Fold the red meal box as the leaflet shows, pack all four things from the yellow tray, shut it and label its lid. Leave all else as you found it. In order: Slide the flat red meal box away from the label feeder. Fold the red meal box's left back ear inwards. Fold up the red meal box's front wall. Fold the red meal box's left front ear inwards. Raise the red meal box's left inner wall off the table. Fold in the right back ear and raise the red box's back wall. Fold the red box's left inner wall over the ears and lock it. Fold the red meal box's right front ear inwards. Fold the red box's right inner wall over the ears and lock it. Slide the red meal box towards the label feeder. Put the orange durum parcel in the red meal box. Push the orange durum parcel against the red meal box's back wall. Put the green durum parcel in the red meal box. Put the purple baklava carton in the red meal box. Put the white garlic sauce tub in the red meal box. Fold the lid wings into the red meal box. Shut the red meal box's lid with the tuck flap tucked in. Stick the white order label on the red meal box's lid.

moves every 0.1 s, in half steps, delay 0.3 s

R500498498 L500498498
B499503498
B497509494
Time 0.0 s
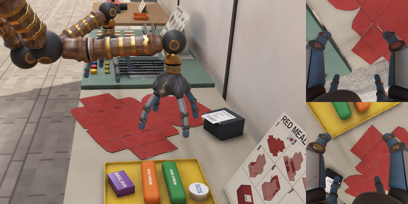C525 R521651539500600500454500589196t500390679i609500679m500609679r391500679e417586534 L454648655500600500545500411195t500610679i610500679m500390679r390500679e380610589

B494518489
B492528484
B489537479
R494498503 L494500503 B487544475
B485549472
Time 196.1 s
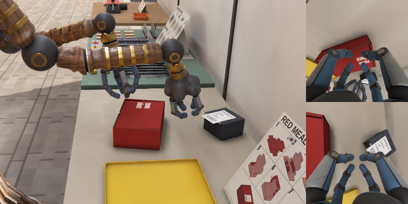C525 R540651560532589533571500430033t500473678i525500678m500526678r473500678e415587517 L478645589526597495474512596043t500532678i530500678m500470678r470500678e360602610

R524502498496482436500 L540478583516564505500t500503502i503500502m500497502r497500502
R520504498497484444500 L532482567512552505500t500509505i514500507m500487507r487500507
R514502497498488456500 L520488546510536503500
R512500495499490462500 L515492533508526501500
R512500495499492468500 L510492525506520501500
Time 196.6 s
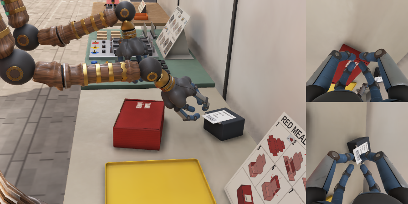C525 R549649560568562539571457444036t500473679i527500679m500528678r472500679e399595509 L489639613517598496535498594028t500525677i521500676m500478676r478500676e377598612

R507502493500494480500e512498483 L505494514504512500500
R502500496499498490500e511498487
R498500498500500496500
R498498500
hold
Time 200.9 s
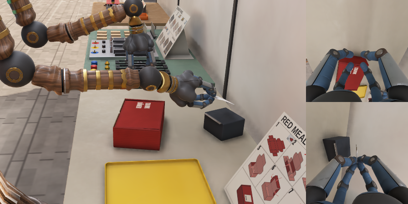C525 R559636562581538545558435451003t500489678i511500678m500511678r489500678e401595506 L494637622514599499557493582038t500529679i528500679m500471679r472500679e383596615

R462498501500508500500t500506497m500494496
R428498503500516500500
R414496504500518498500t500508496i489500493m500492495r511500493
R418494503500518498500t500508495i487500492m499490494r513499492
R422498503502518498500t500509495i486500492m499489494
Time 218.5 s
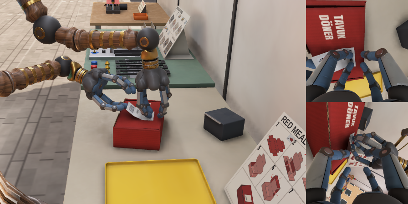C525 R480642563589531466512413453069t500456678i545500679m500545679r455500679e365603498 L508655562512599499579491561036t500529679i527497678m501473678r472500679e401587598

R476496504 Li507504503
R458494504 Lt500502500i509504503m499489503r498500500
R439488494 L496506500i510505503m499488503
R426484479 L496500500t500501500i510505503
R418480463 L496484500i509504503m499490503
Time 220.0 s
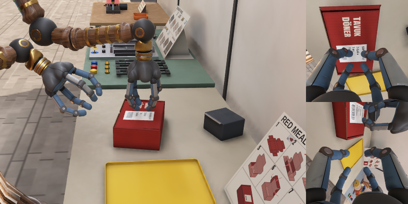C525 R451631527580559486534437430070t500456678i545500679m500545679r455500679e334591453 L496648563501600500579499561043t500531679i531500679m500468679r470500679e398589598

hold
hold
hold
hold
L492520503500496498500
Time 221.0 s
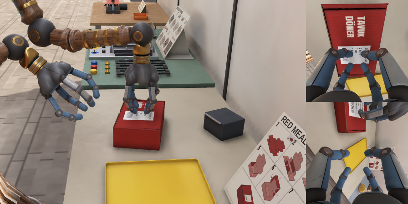C525 R451629519576564493539446425070t500456678i545500679m500545679r455500679e329586445 L495652564502600500577499563043t500531679i531500679m500469679r470500679e395590598

L496480500
L488462503
L464472505
L444496507
L456518506
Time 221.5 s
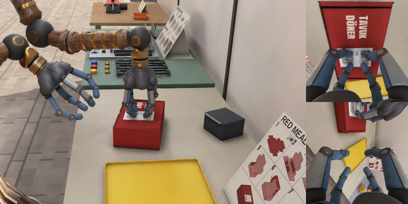C525 R451629519576564493539446425070t500456678i545500679m500545679r455500679e329586445 L494654564503600500577498564042t500531679i531500679m500469679r470500679e394591599

L482530504
L498526500
L500514500
L500496502
L496484502t500503500i503500500m500498500r497500500
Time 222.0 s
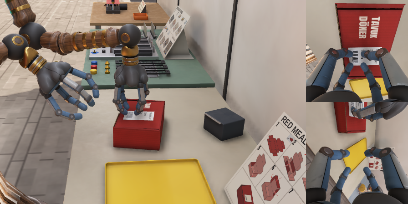C525 R450629519576564493539446425070t500456678i545500679m500545679r455500679e329586445 L485654565503600500577498564042t500531679i531500679m500469679r470500679e386595601

L496464504t500509500i508500500m500492500r491500500
L497450512500498498500i508500500m500492500r491500500
L501454550500494496500i506500500
L502468592497490494500
L502474614497486492500
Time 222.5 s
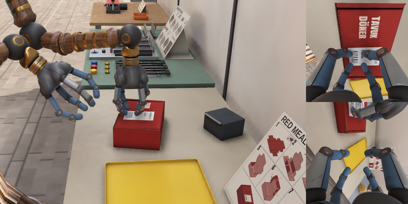C525 R451629519576564493539446425070t500456678i545500679m500545679r455500679e329586445 L486652565503600500577498564048t500534679i534500679m500467679r467500679e386595601

L505474616497486490500
L505474616497486490500
L502474614499486490500
L502474614499486492500
L502474614499486492500
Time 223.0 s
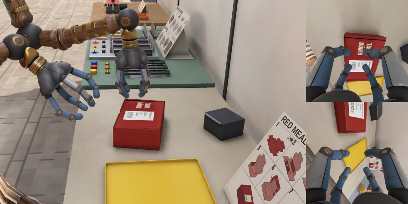C525 R451629519576564493539446426070t500456678i545500679m500545679r455500679e329586445 L487642588510600498570494571059t500539679i539500679m500461679r460500679e381597607

L502476612499486490500
L503478600499488492500
L502484562500494496500
L500494520500498498500
hold
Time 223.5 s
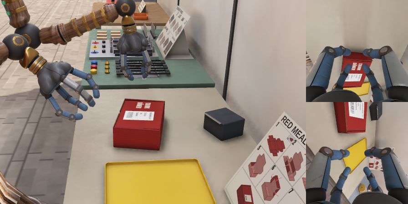C525 R451629519576564493539446425070t500456678i545500679m500545679r455500679e329586445 L489635620519598498559490580059t500539679i539500679m500461679r460500679e377598614

hold
hold
hold
hold
hold
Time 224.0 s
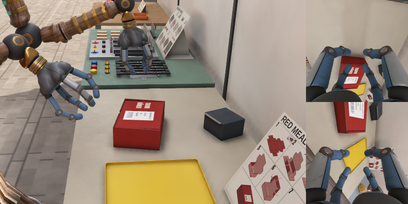C525 R451629519576564493539446426070t500456678i545500679m500545679r455500679e329586445 L489633628521598498557490582059t500539679i539500679m500461679r460500679e377598615

hold
hold
hold
hold
hold
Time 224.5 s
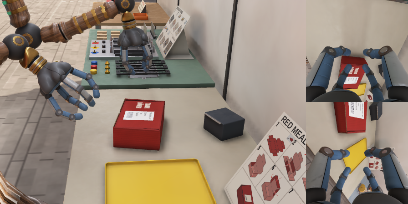C525 R451629519576564493539446426070t500456678i545500679m500545679r455500679e329586445 L489634627521598498557490582059t500539679i539500679m500461679r460500679e377598615

hold
hold
hold
hold
hold
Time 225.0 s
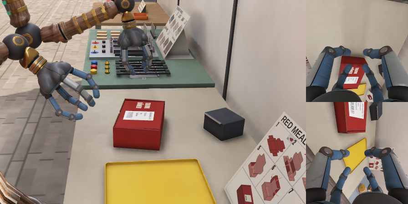C525 R451629519576564493539446426070t500456678i545500679m500545679r455500679e329586445 L489634627521598498557490582059t500539679i539500679m500461679r460500679e377598615

done
